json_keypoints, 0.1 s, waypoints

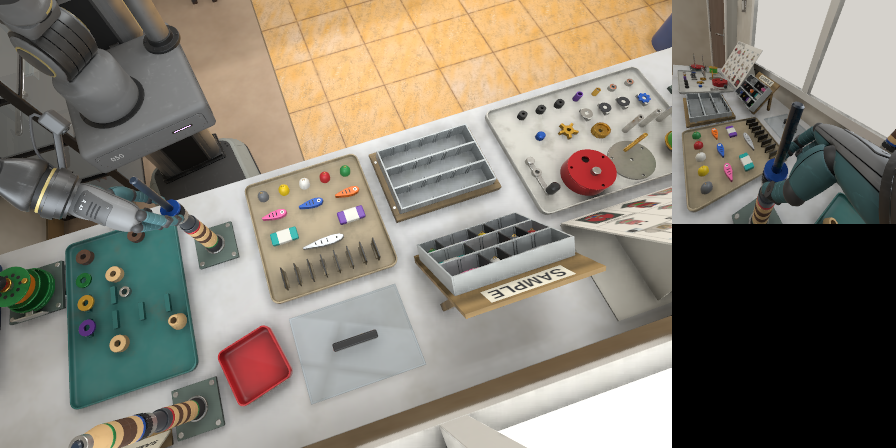R 480 82 952, -18 47 -87, 93 37 0, 21, tips 13 16 105, 13 62 106, 5 37 54. Base. Camera 792 238 1419, -34 11 -93, 46 89 -6
{"arm": {"points": [501.9, 26.2, 1055.8, 460.9, 74.7, 952.0, 499.1, 89.8, 952.1], "thumb": [12.8, 16.1, 104.7], "index": [12.7, 62.4, 105.6], "middle": [5.2, 37.3, 53.8]}, "base": [0.0, 0.0, 0.000]}

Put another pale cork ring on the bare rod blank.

{"arm": {"points": [501.2, 26.0, 1055.8, 459.3, 73.9, 951.7, 500.2, 90.0, 951.9], "thumb": [12.9, 13.9, 104.6], "index": [12.7, 64.4, 105.5], "middle": [5.2, 36.9, 58.3]}}
